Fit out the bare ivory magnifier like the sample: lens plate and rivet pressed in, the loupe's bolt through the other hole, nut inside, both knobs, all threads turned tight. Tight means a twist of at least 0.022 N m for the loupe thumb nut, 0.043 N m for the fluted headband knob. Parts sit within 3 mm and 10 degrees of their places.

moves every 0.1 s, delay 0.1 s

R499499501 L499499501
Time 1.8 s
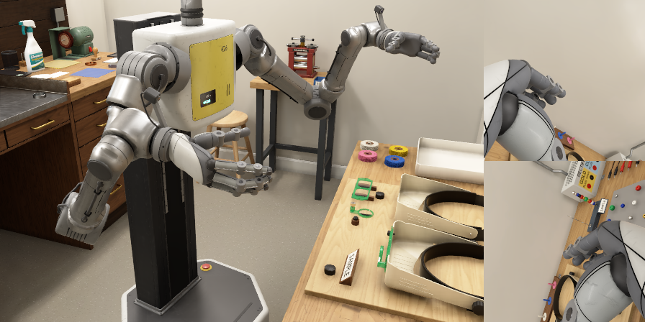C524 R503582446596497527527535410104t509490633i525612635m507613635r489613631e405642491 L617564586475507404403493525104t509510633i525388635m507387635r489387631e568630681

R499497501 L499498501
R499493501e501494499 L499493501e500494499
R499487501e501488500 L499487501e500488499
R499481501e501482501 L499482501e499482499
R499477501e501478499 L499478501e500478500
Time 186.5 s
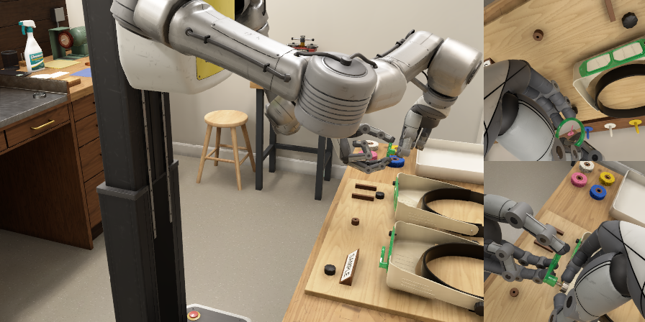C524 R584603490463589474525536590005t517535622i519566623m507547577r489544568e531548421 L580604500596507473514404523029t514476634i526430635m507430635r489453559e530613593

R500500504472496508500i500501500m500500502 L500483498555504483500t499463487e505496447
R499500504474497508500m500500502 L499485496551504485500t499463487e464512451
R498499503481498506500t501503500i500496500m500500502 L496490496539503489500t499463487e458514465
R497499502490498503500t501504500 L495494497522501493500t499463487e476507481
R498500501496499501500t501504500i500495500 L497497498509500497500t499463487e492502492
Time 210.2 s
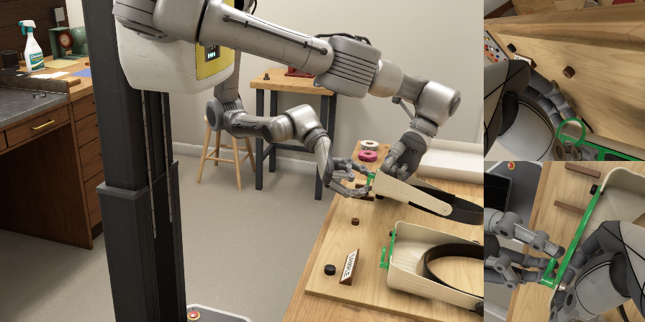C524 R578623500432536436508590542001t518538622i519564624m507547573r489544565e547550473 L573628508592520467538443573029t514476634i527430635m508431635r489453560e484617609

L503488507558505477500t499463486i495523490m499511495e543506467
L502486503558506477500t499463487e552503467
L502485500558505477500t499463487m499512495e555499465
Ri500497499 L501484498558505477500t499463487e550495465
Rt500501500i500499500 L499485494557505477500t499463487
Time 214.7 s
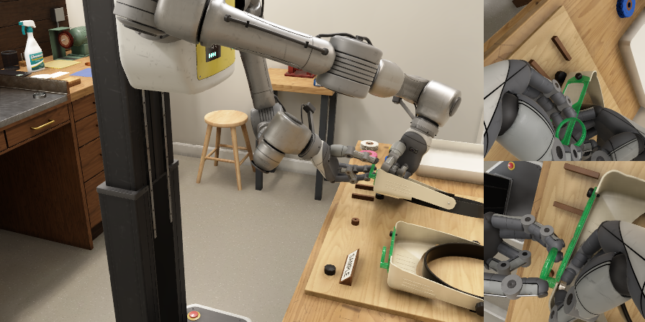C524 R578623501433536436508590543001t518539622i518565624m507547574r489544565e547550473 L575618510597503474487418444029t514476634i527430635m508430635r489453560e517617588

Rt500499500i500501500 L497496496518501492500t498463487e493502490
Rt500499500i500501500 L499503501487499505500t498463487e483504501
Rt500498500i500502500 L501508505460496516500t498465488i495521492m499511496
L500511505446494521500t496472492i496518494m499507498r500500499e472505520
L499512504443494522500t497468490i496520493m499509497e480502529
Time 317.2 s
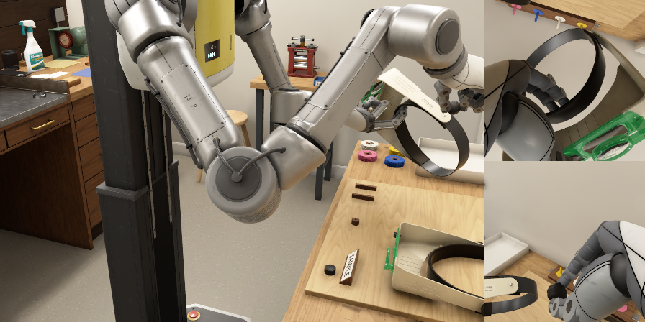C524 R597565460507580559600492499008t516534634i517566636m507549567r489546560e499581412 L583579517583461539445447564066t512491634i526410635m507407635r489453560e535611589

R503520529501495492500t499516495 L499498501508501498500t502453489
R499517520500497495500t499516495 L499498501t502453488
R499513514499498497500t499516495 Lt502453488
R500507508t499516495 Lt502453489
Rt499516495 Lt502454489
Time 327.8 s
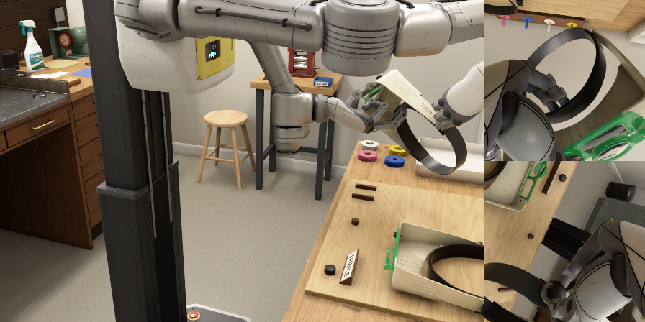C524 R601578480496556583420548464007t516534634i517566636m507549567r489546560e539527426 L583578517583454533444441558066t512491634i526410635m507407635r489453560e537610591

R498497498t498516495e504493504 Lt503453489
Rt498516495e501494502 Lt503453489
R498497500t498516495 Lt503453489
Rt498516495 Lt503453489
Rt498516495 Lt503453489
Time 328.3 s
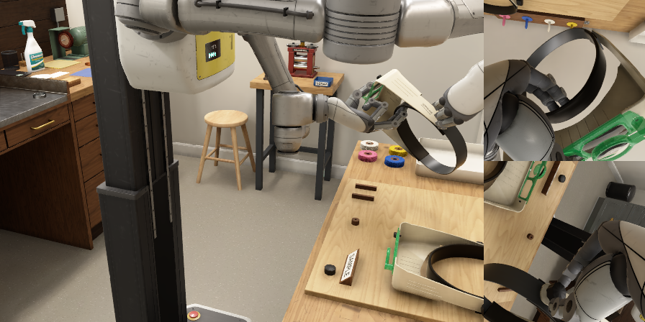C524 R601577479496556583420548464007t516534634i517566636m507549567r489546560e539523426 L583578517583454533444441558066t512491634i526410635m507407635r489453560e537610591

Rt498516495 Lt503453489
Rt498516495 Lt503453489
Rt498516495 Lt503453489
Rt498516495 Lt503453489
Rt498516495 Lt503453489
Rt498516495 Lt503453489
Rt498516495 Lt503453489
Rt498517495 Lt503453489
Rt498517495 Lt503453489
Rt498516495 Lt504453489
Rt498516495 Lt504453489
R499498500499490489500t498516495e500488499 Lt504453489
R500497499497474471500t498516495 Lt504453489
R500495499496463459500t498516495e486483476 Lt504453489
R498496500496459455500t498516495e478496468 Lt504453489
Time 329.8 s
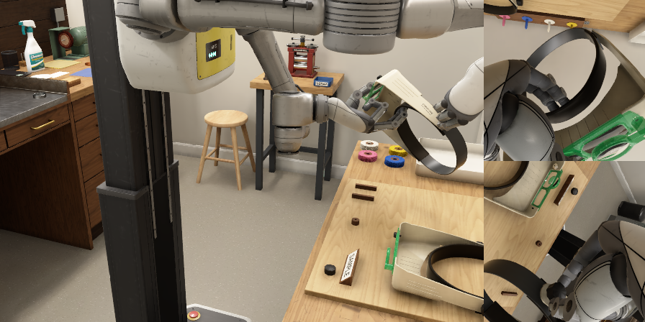C524 R602577479493559581437560451007t516534634i517566636m507549567r489546560e538519423 L583578517583454533444441558066t512491634i526410635m507407635r489453560e537610591

R498496500496458454500t498516495 Lt504453489
R498496500497459454500t498516495 Lt504453489
R498497500497459454500t498516495 Lt504453489
R497497500497459454500t498516495 Lt504453489
R497497501497459454500t498516495 Lt504453489
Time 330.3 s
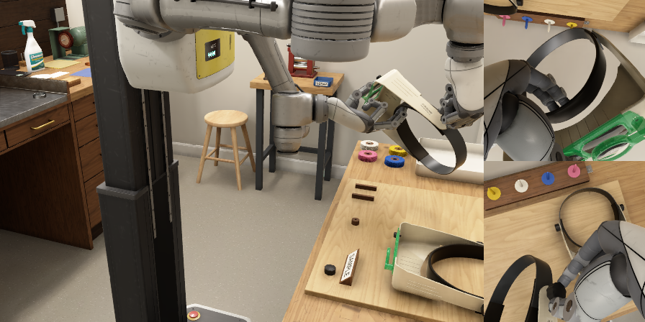C524 R602577478490572568540566436007t516534634i517566636m507549567r489546560e524520406 L583578517583454533444441558066t512491634i526410635m507407635r489453560e537609591

R496497501498459454500t498516495 Lt504453489
R496498500498459454500t498516495e459534474 Lt504453489
R496499499498459454500t498516495e464528480 Lt504453489
R497499499498468463500t498516495 Lt504453489
R498499499500482478500t498516495 Lt504453489
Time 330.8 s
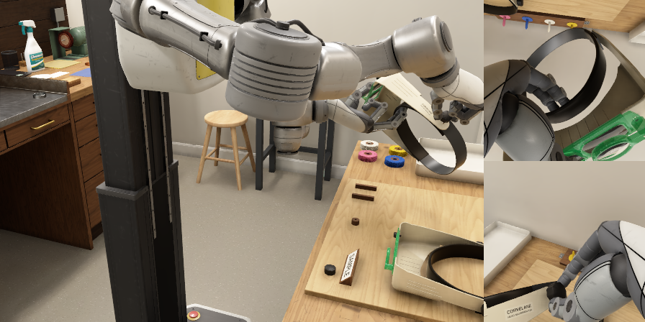C524 R601576478504580560600501492007t516534634i517566636m507549567r489546560e505534392 L582578517583454533444441558066t512491634i526410635m507407635r489453560e537610591

R500499500501493491500t498516495 Lt504453489
R500500502t498516495 Lt504453489
Rt498516495 Lt504453489
Rt498516495 Lt504453489
Rt498516495 Lt504453489
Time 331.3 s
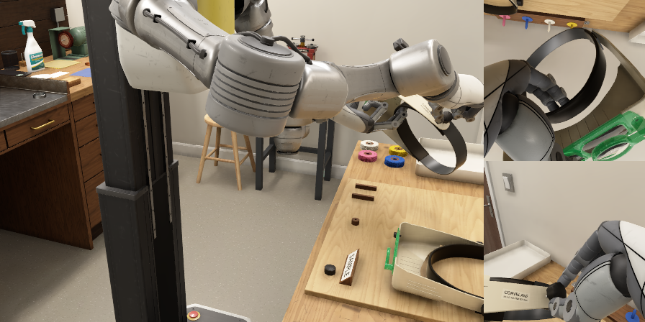C524 R601576477510579561598481509007t516534634i517566636m507549567r489546560e501536390 L583578517583454533444441558066t512491634i526410635m507407635r489453560e537610591

Rt498516495 Lt504453489
Rt498516495 Lt504453489
Rt498516495 Lt504453489
Rt498516495 Lt504453489
Rt498516495 Lt504453489
Rt498516495 Lt504453489
Rt498516495 Lt504453489
Rt498516495 Lt504453489
Rt498516495 Lt504453489
Rt498516495 Lt504453489
R499501503t498516495i503485495 Lt505453489
R499504505t498516495 Lt505453489
R499505505t498516495 Lt505453489
R499503505t498516495 Lt505453489
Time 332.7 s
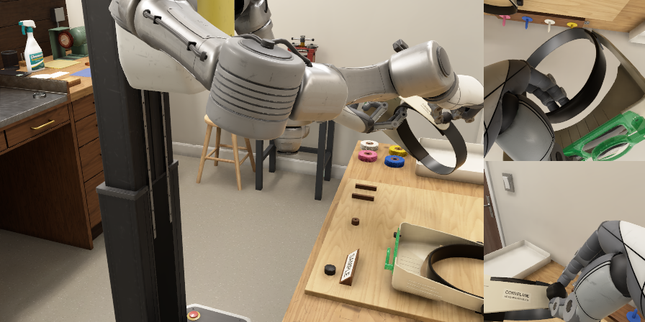C524 R601577478510578561598481509007t516534634i517566636m507549567r489546560e501537390 L583578517583454533444441558066t512491634i526410635m507407635r489453560e537610591

R499502503t498516495 Lt505453489
R498501503t498516495 Lt505453489
Rt498516495 Lt505453489
R500500502t498516495 Lt505453489
Rt498516495 Lt505453489
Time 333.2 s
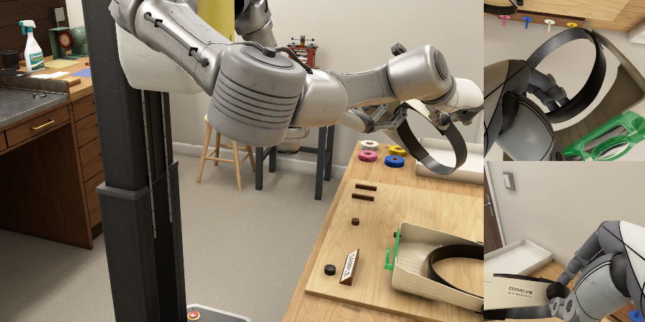C524 R601578479510578561598481509007t516534634i518566636m507549567r489546560e501539391 L583578517583454533444441558066t512491634i526410635m507407635r489453560e537610591

R500499503t498516495i502486496 Lt505453489
Rt498516495 Lt505453489
R498499503t498516495 Lt505453489
Rt498516495i501485495 Lt505453489
R498500502500501502500t498515495 Lt505453489
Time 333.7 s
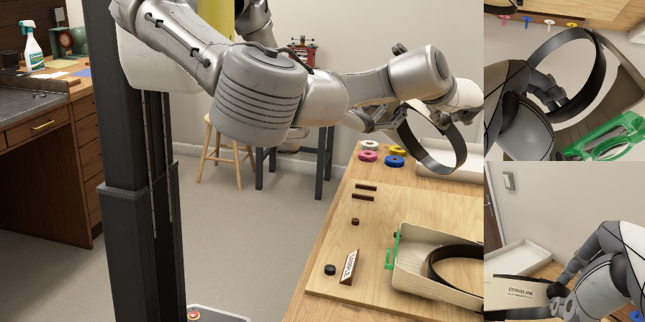C524 R601578480510578561598481509007t516535634i518567636m507549567r489546560e502540391 L583578517583454533444441558066t512491634i526410635m507407635r489453560e537610591

R500500502501514516500t499515495i502484495 Lt505453489
R501500502503530533500t498515495e524486512 Lt505453489
R501499503503539543500t498515495 Lt505453489
R501498502503542546500t498515495 Lt505453489
R500499502502542546500t499515495 Lt505453489
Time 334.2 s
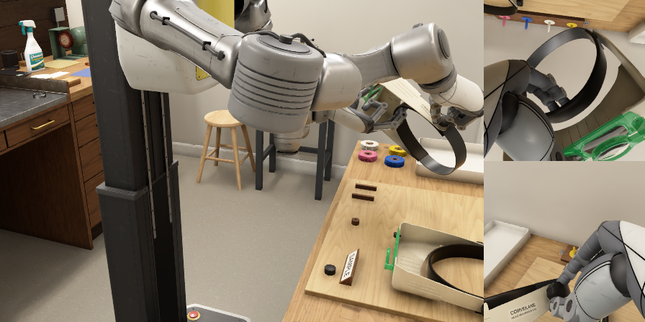C524 R602579480501578563595519475007t516535634i517567636m507549567r489546560e509535395 L582578517583454533444441558066t512491634i527410635m508407635r489453560e537610591

R500499501502541547500t499515495 Lt505453489
R500499500502541547500t499515495 Lt505453489
R499498500503541546500t499515495 Lt505453489
R499499500503541546500t499515495 Lt505453489
R499499500503541547500t499516495 Lt505453489
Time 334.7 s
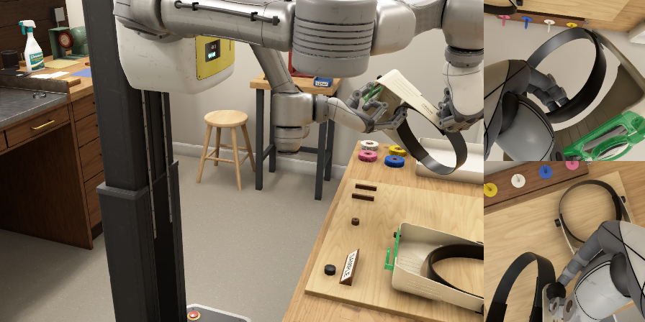C524 R602579480490568573514573433007t516534634i518566636m507549567r489546560e528523410 L583578517583454533444441558066t512491634i526410635m507407635r489453560e537610590

R499499500503541547500t499516495i502485495e528493540 Lt505453489
R498499500503539545500t499516495e524489539 Lt505453489e504498501
R499498500502528532500t499516495e518490530 Lt505453489
R499498500501514516500t499516495 Lt505453489
R498499500500505505500t499516495 Lt505453489
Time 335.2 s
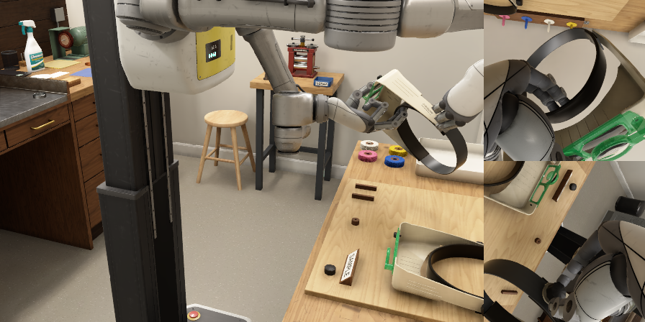C524 R602579481495557582424551460007t516534634i518566636m507549567r489546560e540519427 L583578517583454533444441558066t512491634i526410635m507407635r489453560e537609591

Rt499516495 Lt506453489
Rt499516495 Lt506453489
Rt499516495 Lt506453489
R499499500t499516495 Lt506453489
Rt499516495 Lt506453489
Rt499516495 Lt506453489
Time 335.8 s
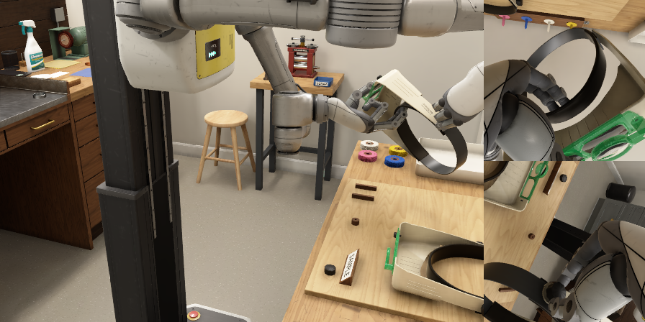C524 R602579480496557582420548463007t516534634i518566636m507549567r489546560e540519428 L583578517582454533444441558066t512491634i526410635m507407635r489453560e537609591

Rt499516495 Lt506453489
Rt500516495 Lt506453489
Rt500516495 Lt506453489
Rt500516495 Lt506453489
Rt500516495 Lt506453489
Rt500516495 Lt506453489
Rt500516495 Lt506453489
Rt500516495 Lt506453489
Rt500516495 Lt506453489
R499498499t500516495 Lt506453489
R499497498t500516495 Lt506453489
R498497498t500516495 Lt506454489
R498497498t500516495 Lt506454489
Rt500516495 Lt506454489
Rt500516495 Lt506454489
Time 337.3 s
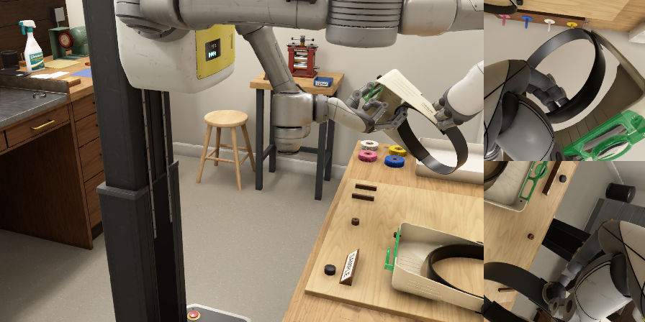C524 R602578480496557582420548463007t516534634i518566636m507549567r489546560e540519427 L583578517582454533444441558066t512491634i526410635m507407635r489453560e537609591

Rt501516495 Lt506454489
Rt501516495 Lt506454489
Rt501516495 Lt506454489
Rt501516495 Lt506454489
Rt501516495 Lt506454489
Rt501516495 Lt506454489
Rt501516495 Lt506454489
Rt501516495 Lt506454489
Rt501516495 Lt506454489
Rt501516495 Lt506454489
Rt501516495 Lt506454489
Rt501516495 Lt506454489
Rt501516495i501486495 Lt506454489
R499499499t501510497i501491497 Lt506454489
R499500500t500502500i500498500 Lt506453489
R498501501t500499500i501500500 Lt506454489
Ri501500500 Lt506453489
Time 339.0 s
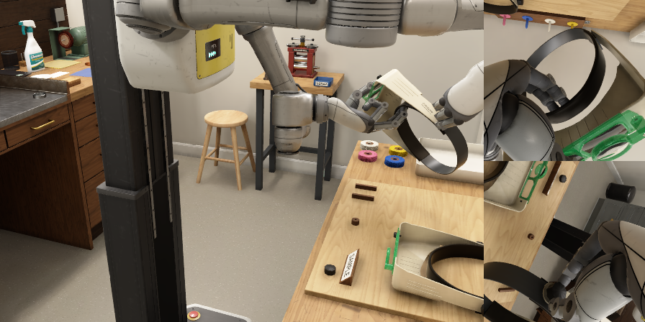C524 R602578480496557582420548463008t516534634i517568636m507549567r489546560e540519428 L583578517582454533444441558066t512491634i526410635m507407635r489453560e537609591

R498500501500494494500t500499500i501500500e502497501 Lt506453489
R499500501498479477500i500501500 Lt506453489
R499499501497466462500t499496499i499504499 Lt506453489
R498497501496460455500t499494500i499507499m500499505r500498504 Lt506453489
R498497501496458454500i499505499m500499506r500497507 Lt506453489
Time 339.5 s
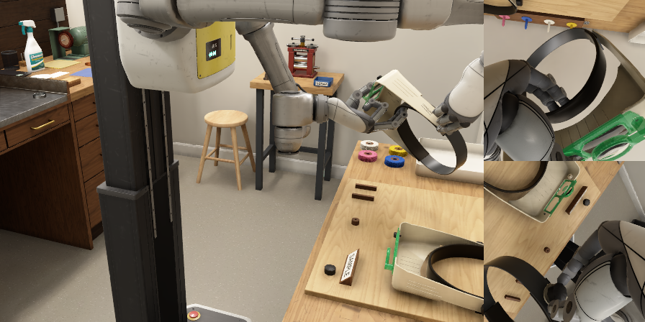C524 R602579480491560579449565445012t515531634i517570636m507549567r489546560e537515422 L583578517583454533444441558066t512491634i526410635m507407635r489453560e537609591

R498497502496458454500t500498501i500501500m500500506r500498508e472498465 Lt506453489
R498498502497459454500t500501500i499499500m499500506r500499506 Lt506453489
R498498502497459454500m499500502r500500504 Lt506453489
R497498501497459454500m500500502 Lt506453489
R496499501497459454500t500501500i500499500m500500502 Lt506453489
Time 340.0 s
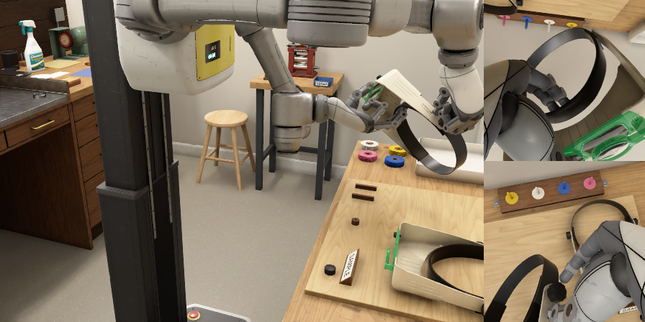C524 R602579480491574566554560441018t515527634i516574636m507548576r489543570e523516405 L583578517583454533444441558066t512491634i526410635m507407635r489453560e538610590

R496499501498459454500t500503500i500496500m500499504r500500501 Lt506453489
R496499502498459454500t501505500i501494500e465536478 Lt506453489
R497500501498464460500i501494500m500500502 Lt506453489
R497500500499477474500t500504500i500494500 Lt506453489
R499500500501496495500t500504500i499499499 Lt506453489
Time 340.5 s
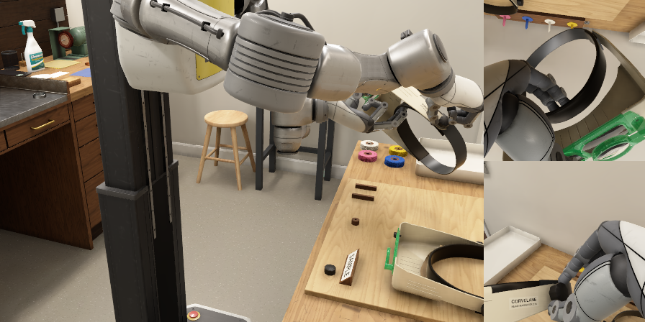C524 R601579480507580560600492500010t515532634i517569636m507547580r489543571e506531392 L582578517583454533444441558066t512491634i526410635m507407635r489453560e537609591

R501500501503519519500t500502500i500496499 Lt506453489
R502499502504534537500t500507498i501491497m500500498r500500498e527477515 Lt506453489
R501499502504540544500t501512496i502486496m500500496r500500497 Lt506453489
R501499502503542546500t501514495i502486495r500500497 Lt506453489
R500500501502542547500t501514496i502486496m500500497r500500497 Lt507453489
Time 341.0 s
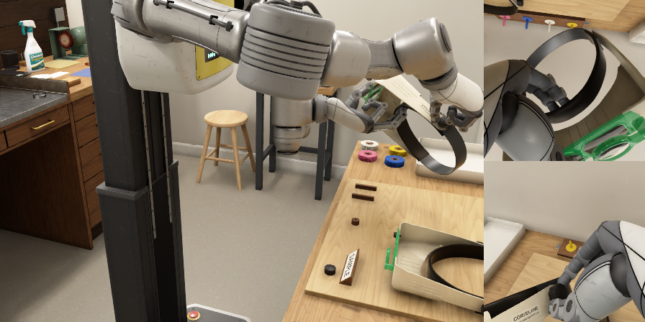C524 R602579480499577563592526470008t516533634i517567635m507547578r489543569e512525396 L582578517583454533444441558066t512491634i526410635m507407635r489453560e537610591

R500500500502542547500t501514496m500500497r500500497e539469537 Lt507453489
R499499500502541547500t501514496m500500497r500500497 Lt507453489e501499500
R499499500502541547500t501514496m500500497r500501497 Lt507453489
R499498501503541547500t501514496m500500497r500501497 Lt507453489
R498501501503541546500t500509498i501492498m500500499r500500499 Lt507453489
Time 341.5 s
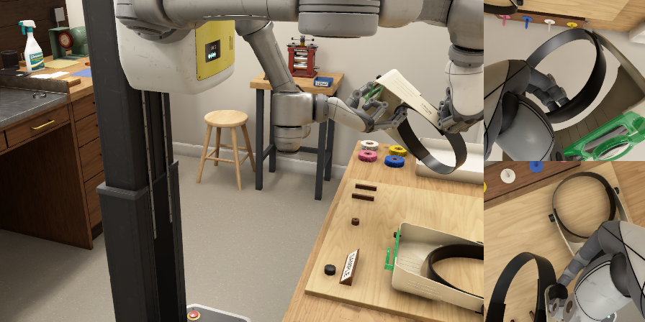C524 R602579480490567573505574433008t516533634i517566635m507548573r489544565e530512412 L583578517583454533444441558066t512491634i526410635m507407635r489453560e537609591

R498499500503541546500t500502500i500499500m500500501r500499501 Lt507453489
R497499501503535541500t500499500i500501500m500500502r500499502 Lt507453489
R497499501502522526500 Lt507453489
R498499501500503505500t500499500 Lt507453489
R498498501498481480500i500501500 Lt507453489
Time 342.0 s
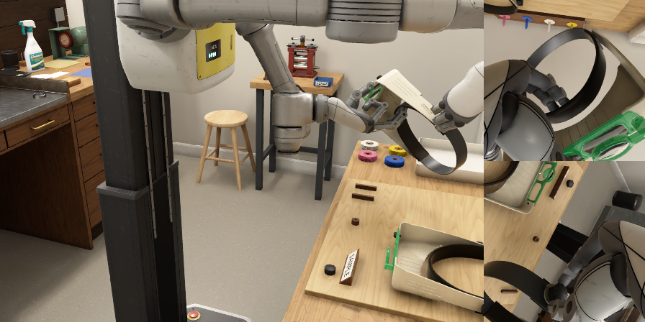C524 R602579480496557582422550461010t515531634i517568636m507548574r489543565e540517427 L583578517583454533444441558066t512491634i526410635m507407635r489453560e537609591

R498497501497466463500t499496500i499504500 Lt507453489
R498497501497460455500t499496499 Lt507453489m498524495
R499498501496459454500t500498500i500504500m500500502r500500502 Lt507453489
R499498501496459454500r500500504 Lt507453489
R499498501497458454500m500500502r500500505 Lt507453489
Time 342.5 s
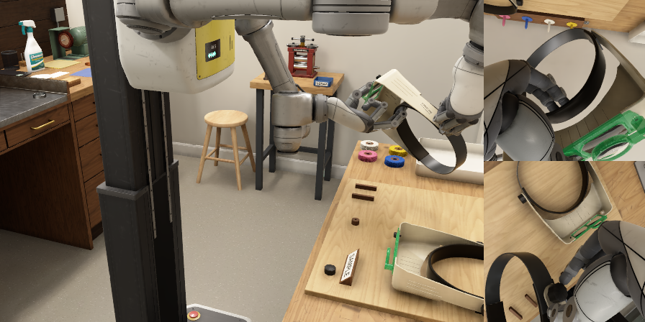C524 R602579480489566574490574433016t515528634i516572636m507548574r489543566e532513416 L582578517583454533444441558066t512491634i526410635m506407635r489453560e537609591

R498498501497458454500m499500502 Lt507453489
R497498502497459454500m499500502e464521465 Lt507453489e502499500
R496498502498459454500m500500502r500500501 Lt507453489
R496499502498459454500t501503500i500496500m500500503 Lt507453489
R496499501498459453500t501505500i500494500 Lt507453489
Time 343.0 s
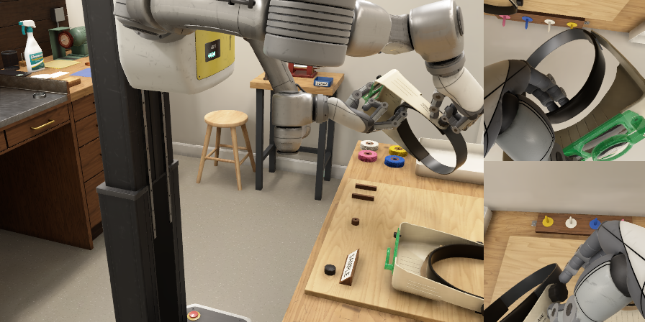C524 R602579480496578562584536460016t515528634i517574636m507547578r489543571e516521398 L583578517583454533444441558066t512491634i526410635m506407635r489453560e538609591

R496500500498464459500t501505500i500493500m500500502 Lt507453489
R497501499499477474500t501504500i500493500 Lt507453489
R499500501500490488500t501504500i500498499 Lt506453489m500524495
R499500502501497496500t500504499i501493498m500500499 Lt506453489
Rt501509497i502488496m500500497r500501498 Lt506453489
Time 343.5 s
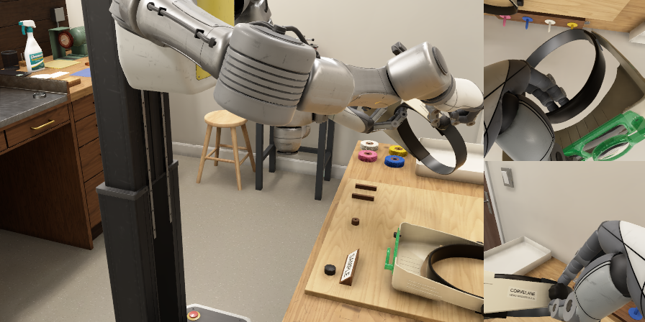C524 R601579480509579560598482509009t516533635i516568636m507547580r489543571e504533391 L582578516583454533444441558066t512491634i526410635m507407635r489453560e537609591

Rt501514496i503483495r500500497 Lt506453489m499524495
Rt501514496m500500497r500500497 Lt506453489
R499499501t501514496m500500497r500500497 Lt506453489
Rt501514496m500500497r500500497 Lt506453489
Rt501514496m500500497r500500497 Lt506453489
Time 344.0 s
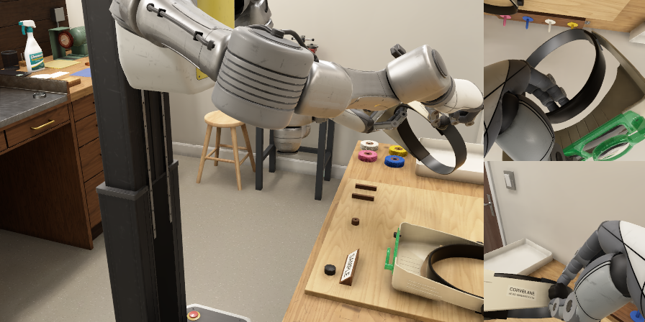C524 R601579480510579561598481509008t516533634i517566636m507548576r489544567e503534391 L582578517583454533444441558066t512491634i526410635m507407635r489453560e537609591

R499499501500502502500t501514496m500500497r500501497 Lt506453489
R500499501501515516500t501514496m500500497r500501497e510487504 Lt506453489
R501499502503530533500t501514496m500500497r500501497 Lt506453489
R501498502503539543500t501514495m500500497 Lt506453489
R501498502503541546500t501514495m500500497r500501498 Lt506453489
